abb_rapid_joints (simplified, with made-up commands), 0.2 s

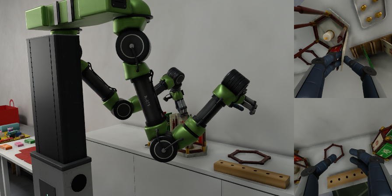R joints 50 9 129 70 -107 69, 501 -453 286, 81 -12 -58, -15 -99 0, 32, tips 0 -25 145, 12 24 147, -12 24 147. L joints -26 34 88 -34 -103 -103, 648 -15 190, 15 -22 -96, 52 85 -11, 0, tips 0 8 145, 12 -7 146, -12 -8 146. Torso joints 811. Base. Camera -615 -943 509, 72 68 -14, 69 -73 -3
T_ROB_R: MoveAbsJ [50.4,9.1,128.6,70.1,-107.4,69.4], v10, fine, tool0;
T_ROB_R: g_MoveTo 31.7;
T_ROB_R: Set_thumb [0.0,-24.7,145.5];
T_ROB_R: Set_index [11.5,24.0,146.6];
T_ROB_R: Set_middle [-11.5,24.1,146.7];
T_ROB_L: MoveAbsJ [-26.5,34.0,88.4,-33.8,-103.4,-102.8], v10, fine, tool0;
T_ROB_L: g_MoveTo 0.0;
T_ROB_L: Set_thumb [0.0,7.8,144.5];
T_ROB_L: Set_index [11.5,-7.5,146.5];
T_ROB_L: Set_middle [-11.5,-8.0,146.2];
Set_torso [810.7];
Set_base [0.0,0.0,0.0];

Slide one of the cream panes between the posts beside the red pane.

T_ROB_R: g_MoveTo 31.9;
T_ROB_R: Set_thumb [0.0,-24.2,145.4];
T_ROB_R: Set_index [11.5,24.1,146.5];
T_ROB_R: Set_middle [-11.5,24.3,146.6];
T_ROB_L: MoveAbsJ [-27.7,33.6,88.2,-34.0,-103.4,-101.5], v60, fine, tool0;
T_ROB_L: Set_thumb [0.0,-6.3,137.5];
T_ROB_L: Set_index [11.5,5.9,140.1];
T_ROB_L: Set_middle [-11.5,4.5,140.6];
